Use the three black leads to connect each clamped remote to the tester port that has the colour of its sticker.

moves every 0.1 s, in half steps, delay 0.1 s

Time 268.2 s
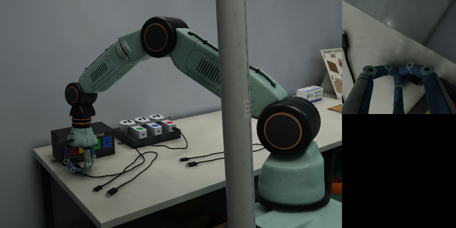C516 R432629520499599486445511583000t500495633i507502633m494502633e498521496

R505500503
R502492501499500502500
R500482500
R499472502499500502500
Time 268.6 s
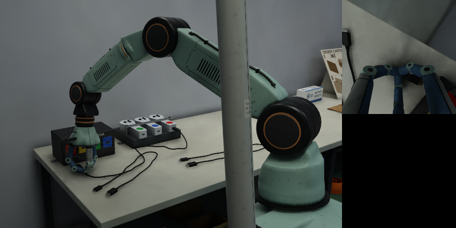C516 R433629521497598482445513582000t500495633i507502633m494502633e499520497

R496466503496500503500
R492464503497500505500
R489464504497500505500
R490472506
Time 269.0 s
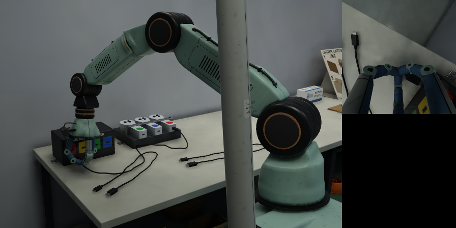C516 R432622521494598480445513582000t500495633i507502633m494502633e501517497

R490482506
R495492502
hold
hold
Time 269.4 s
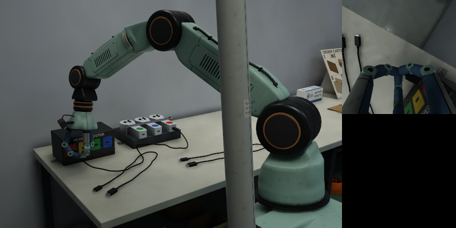C516 R430617522493598479444513582000t500495633i507502633m494502633e502516497

hold
hold
hold
hold
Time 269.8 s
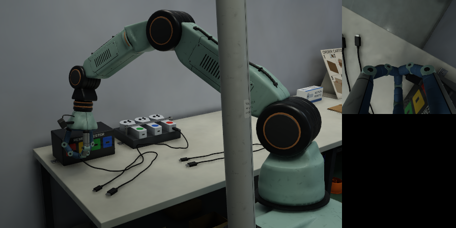C516 R430617522493598479444513582000t500495633i507502633m494502633e502516497

R496500503497500501500
R495500506
R495500509495502502500
R495500511491504500500
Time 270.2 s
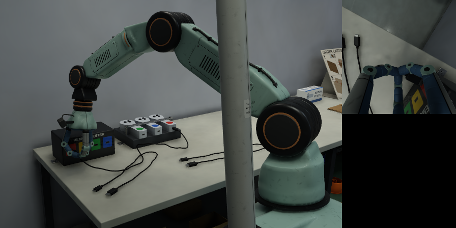C516 R429617522493597478444514582000t500495633i507502633m494502633e501517497

R493500510
R495502506
hold
hold
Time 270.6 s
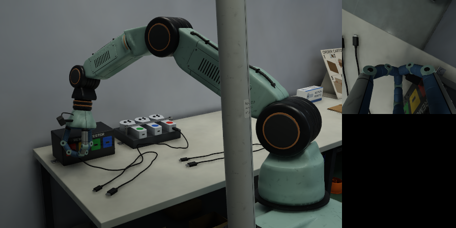C516 R428618524492596474446517582000t500495633i507502633m494502633e501521499

R500498500
hold
hold
hold
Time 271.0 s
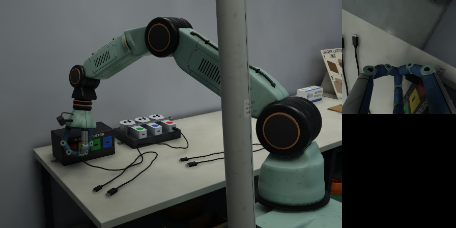C516 R428617524492596475446517582000t500495633i507502633m494502633e501521499

hold
R497500501
hold
R496502503
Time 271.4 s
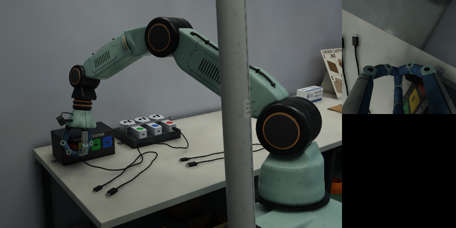C516 R428617524492596475446517582000t500495633i507502633m494502633e500521499

R498502504
R498500504
R497500505
R497500505
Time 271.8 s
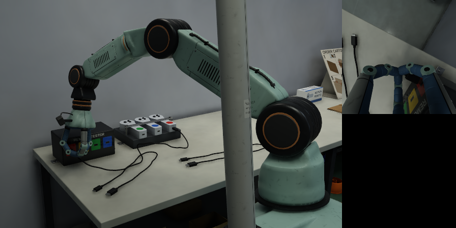C516 R427618525492596475446517582000t500495633i507501633m494502633e500522500

R497500505
hold
hold
hold
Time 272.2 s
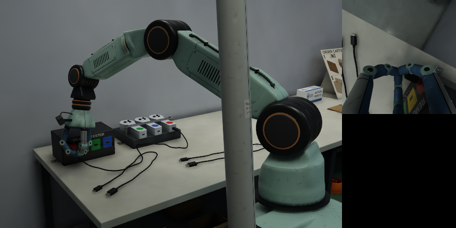C516 R427617525492596475446517582000t500494633i507501633m494502633e500522500

hold
R499498502
hold
R499498502
R499496502
hold
